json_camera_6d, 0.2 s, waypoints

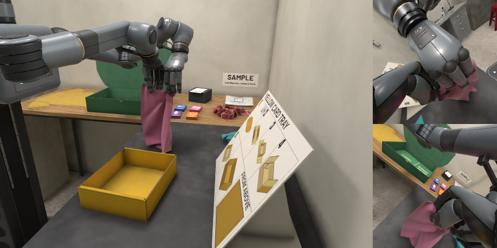R -131 -133 951, -2 93 36, 20 -35 92, 0, tips 17 39 122, 24 56 124, 6 56 125, -13 52 121. L -53 -128 938, -1 93 35, 19 -35 92, 0, tips 18 -40 122, 24 -54 125, 6 -53 123, -13 -50 121. Base. Camera 444, 1 -93 -35
{"right": {"position": [-0.131, -0.133, 0.951], "rotation": [-0.979, -0.087, 0.182, 0.201, -0.346, 0.917], "gripper": 0.000, "thumb": [0.017, 0.039, 0.122], "index": [0.024, 0.056, 0.124], "middle": [0.006, 0.056, 0.125], "ring": [-0.013, 0.052, 0.121]}, "left": {"position": [-0.053, -0.128, 0.938], "rotation": [-0.983, -0.073, 0.171, 0.186, -0.347, 0.919], "gripper": 0.000, "thumb": [0.018, -0.040, 0.122], "index": [0.024, -0.054, 0.125], "middle": [0.006, -0.053, 0.123], "ring": [-0.013, -0.050, 0.121]}, "base": [0.000, 0.000, 0.000]}

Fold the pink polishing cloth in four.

{"right": {"position": [-0.127, -0.125, 0.972], "rotation": [-0.979, -0.085, 0.184, 0.202, -0.347, 0.916], "gripper": 0.000, "thumb": [0.018, 0.046, 0.120], "index": [0.024, 0.052, 0.123], "middle": [0.006, 0.053, 0.123], "ring": [-0.013, 0.051, 0.121]}, "left": {"position": [-0.048, -0.121, 0.960], "rotation": [-0.983, -0.073, 0.171, 0.186, -0.348, 0.919], "gripper": 0.000, "thumb": [0.018, -0.046, 0.120], "index": [0.023, -0.047, 0.122], "middle": [0.006, -0.053, 0.123], "ring": [-0.013, -0.050, 0.121]}, "base": [0.000, 0.000, 0.000]}
